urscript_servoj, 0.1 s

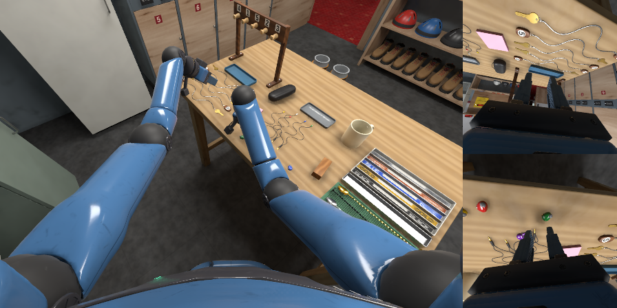R joints -18 37 77 -13 -104 50, 652 -78 46, 21 -16 -96, 59 81 0, 29. L joints -3 60 43 27 -68 -41, 845 80 155, 52 -45 -73, 66 75 1, 33. Torso joints 622. Camera 101 -1 686, 56 -1 -83, -1 -100 0
servoj([-0.3183, 0.6417, 1.3438, -0.2261, -1.8222, 0.8711]) # right
rq_move(177) # right
servoj([-0.0539, 1.0422, 0.7470, 0.4711, -1.1886, -0.7148]) # left
rq_move(165) # left
set_torso([0.622])

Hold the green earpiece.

servoj([-0.2946, 0.6662, 1.3082, -0.1147, -1.8193, 0.5886]) # right
